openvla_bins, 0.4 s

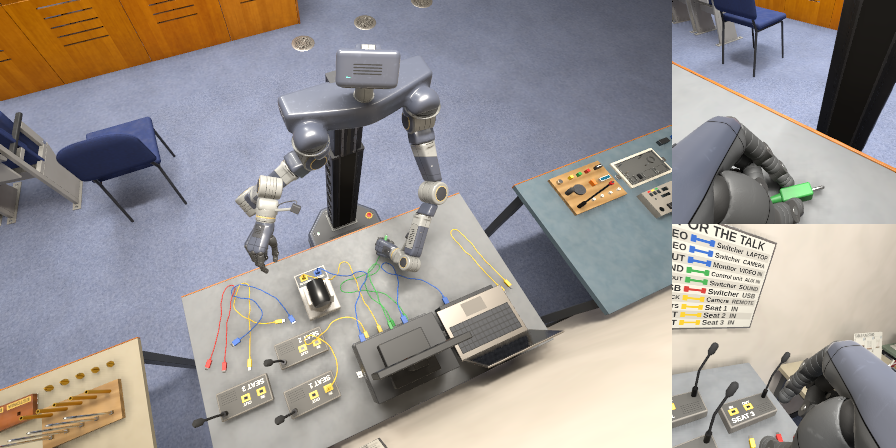R -202 124 1049, 15 78 61, -44 61 -66, 20, tips 15 23 124, 15 71 125, 7 43 74, -10 40 66, -21 39 60. L 230 75 1581, 18 -20 96, 96 27 -13, 1, tips 15 -35 124, 16 -59 125, 6 -44 70, -10 -40 62, -21 -39 57. Base. Camera 1477, 0 -43 -90

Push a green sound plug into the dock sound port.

128 128 128 128 128 128 52 128 128 128 128 128 128 128 128 128 128 128 128 128 128 128 128 124 117 128 128 128 0 128 128 128 128 128 128 128 128 126 128 128 126 127 128 127 128 128 128
